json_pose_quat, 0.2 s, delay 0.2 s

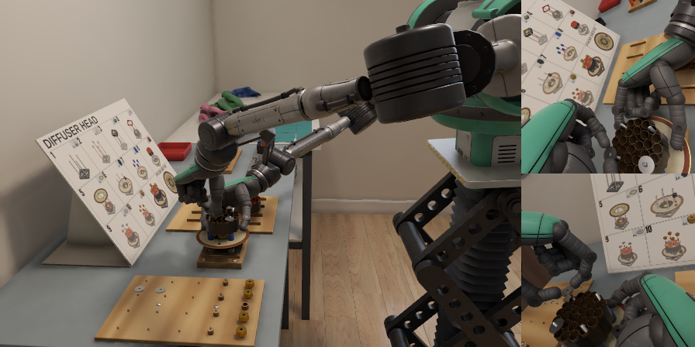R 528 96 879, 1 86 -51, 100 -1 1, 44, tips 17 7 125, 16 88 126, 6 44 72, -10 41 64, -21 39 58. L 550 138 923, 0 0 -100, -64 77 0, 5, tips 18 -32 106, 19 -60 108, 6 -44 66, -10 -42 59, -22 -41 53. Base. Camera 372 929 1296, 9 -94 -34, -100 -8 -2
{"right": {"position": [0.528, 0.096, 0.879], "rotation": [0.346, -0.614, -0.613, -0.356], "gripper": 0.044, "thumb": [0.017, 0.007, 0.125], "index": [0.016, 0.088, 0.126], "middle": [0.006, 0.044, 0.072], "ring": [-0.010, 0.041, 0.064], "little": [-0.021, 0.039, 0.058]}, "left": {"position": [0.550, 0.138, 0.923], "rotation": [0.001, 0.337, -0.941, -0.001], "gripper": 0.005, "thumb": [0.018, -0.032, 0.106], "index": [0.019, -0.060, 0.108], "middle": [0.006, -0.044, 0.066], "ring": [-0.010, -0.042, 0.059], "little": [-0.022, -0.041, 0.053]}, "base": [0.000, 0.000, 0.000]}

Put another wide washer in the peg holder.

{"right": {"position": [0.528, 0.096, 0.877], "rotation": [0.346, -0.614, -0.614, -0.355], "thumb": [0.015, 0.007, 0.125], "index": [0.015, 0.087, 0.126], "ring": [-0.010, 0.041, 0.063]}, "left": {"position": [0.550, 0.138, 0.934], "rotation": [0.002, 0.337, -0.941, -0.001], "gripper": 0.003, "thumb": [0.017, -0.033, 0.105], "index": [0.019, -0.057, 0.107], "middle": [0.006, -0.044, 0.067], "little": [-0.021, -0.040, 0.053]}}
